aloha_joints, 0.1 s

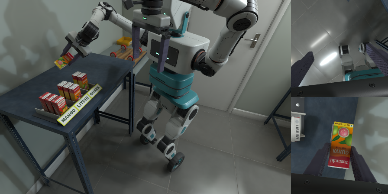R joints 127 39 -119 100 -105 97 21, 554 -356 160, 38 -59 -71, 34 -63 70, 49. L joints 154 22 -125 77 -34 102 -138, 412 157 312, 0 0 -100, 0 -100 0, 128. Torso joints 328. Base. Camera 799 561 573, -55 -57 -61, -75 66 6
[2.689, 0.385, -2.185, 1.342, -0.601, 1.783, -2.409, 1.00, 2.222, 0.689, -2.084, 1.742, -1.832, 1.696, 0.374, 0.38, 0.328, 0.000, 0.000, 0.000]

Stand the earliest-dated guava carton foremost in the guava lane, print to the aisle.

[2.689, 0.386, -2.184, 1.343, -0.601, 1.783, -2.408, 1.00, 2.230, 0.599, -2.078, 1.740, -1.806, 1.734, 0.199, 0.37, 0.328, 0.000, 0.000, 0.000]
